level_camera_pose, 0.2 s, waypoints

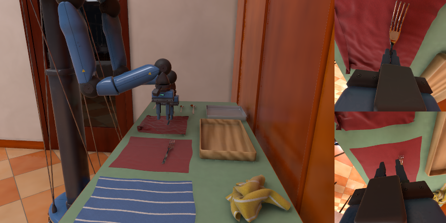R -21 344 1054, 0 100 0, 99 0 -13, 30. L 12 422 1285, 0 100 0, 99 0 -16, 7. Base. Camera 468, 0 29 96, 100 1 0
R495586514500600500599500487030 L503606571500600500599500484007 B500500500

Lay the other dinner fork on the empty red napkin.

L503609570500600499599500487005
